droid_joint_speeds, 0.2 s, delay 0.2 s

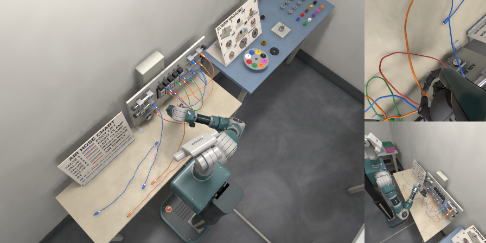R joints 5 41 -19 126 13 -95 -64, 440 -307 177, 37 -79 -48, 27 59 -76, 1, tips 18 35 106, 22 57 108, 7 45 63, -10 43 56, -22 42 51. Torso joints 783. Base. Camera -30 269 1702, 23 -31 -92, -73 -68 4

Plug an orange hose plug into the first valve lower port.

[0.35, -0.11, -0.08, -0.43, 0.23, 0.12, -0.49, 1.00, 0.000, 0.000, 0.000, 0.000, 0.000, 0.000, 0.000, 0.000, 0.000, 0.000, 0.000, 0.000, 0.000, 0.000, 0.000, 0.005, 0.000, 0.000, 0.00]
